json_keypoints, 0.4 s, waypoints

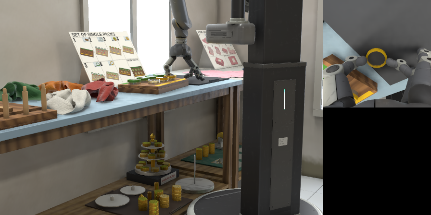R 515 88 27, 1 4 -100, -24 -97 -5, 49, tips 0 -39 161, 30 112 167, 0 33 160, -30 112 167. Base. Camera -1518 1248 277, 87 -45 -17, -46 -89 -1
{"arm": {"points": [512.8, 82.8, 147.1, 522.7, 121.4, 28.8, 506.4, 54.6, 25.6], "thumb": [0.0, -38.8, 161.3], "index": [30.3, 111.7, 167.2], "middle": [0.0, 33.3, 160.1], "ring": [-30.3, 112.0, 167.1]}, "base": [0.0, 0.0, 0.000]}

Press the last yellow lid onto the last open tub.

{"arm": {"points": [492.1, 112.3, 194.0, 498.5, 138.9, 74.1, 485.7, 86.6, 73.9], "thumb": [0.0, -35.4, 160.0], "index": [30.3, 100.6, 173.5], "middle": [0.0, 27.7, 158.2], "ring": [-30.3, 100.7, 173.5]}, "base": [-0.1, 0.1, 0.000]}
